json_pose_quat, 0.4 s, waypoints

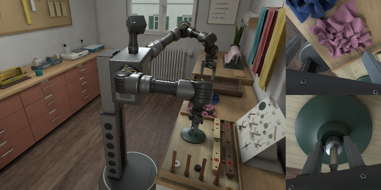R 468 -95 68, 0 0 -100, 32 -95 0, 37. L 551 350 271, 0 0 -100, 61 -79 0, 110. Base. Camera 353 -1089 789, -19 87 -45, 98 22 0
{"right": {"position": [0.468, -0.095, 0.068], "rotation": [0.001, -0.987, -0.160, -0.001], "gripper": 0.037}, "left": {"position": [0.551, 0.350, 0.271], "rotation": [0.001, 0.947, 0.323, 0.002], "gripper": 0.110}, "base": [0.000, 0.000, 0.000]}

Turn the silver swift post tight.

{"right": {"position": [0.467, -0.095, 0.067], "rotation": [0.001, -0.855, -0.519, -0.001]}, "left": {"position": [0.551, 0.350, 0.272]}, "base": [0.000, 0.000, -0.001]}
